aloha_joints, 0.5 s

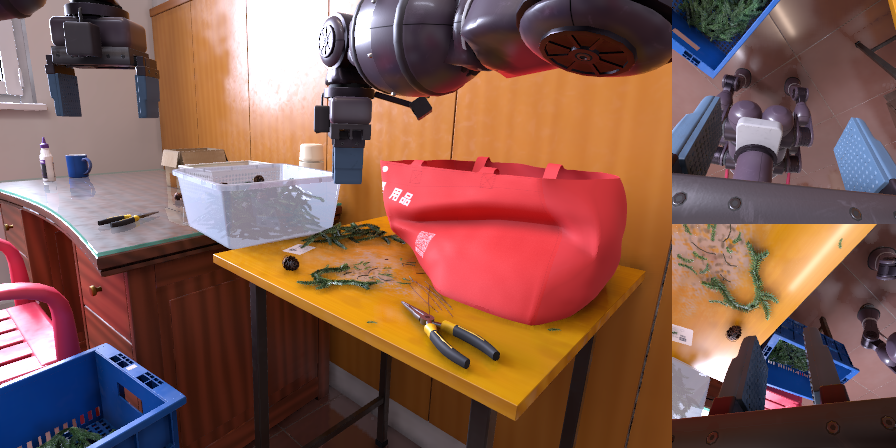R joints 48 55 -37 89 66 -94 118, 636 -338 191, 0 1 -100, -100 -8 0, 33. L joints 79 28 -62 91 75 -97 75, 589 -26 275, 0 0 -100, 0 -100 0, 94. Torso joints 235. Camera 38 -335 266, 97 2 -24, 2 -100 2
[1.373, 0.489, -1.084, 1.585, 1.302, -1.687, 1.306, 1.00, 0.838, 0.962, -0.648, 1.556, 1.158, -1.632, 2.067, 0.35, 0.235]

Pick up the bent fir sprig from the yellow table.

[1.372, 0.489, -1.084, 1.584, 1.302, -1.687, 1.305, 1.00, 0.933, 0.870, -0.681, 1.347, 1.120, -1.600, 2.063, 0.35, 0.235]
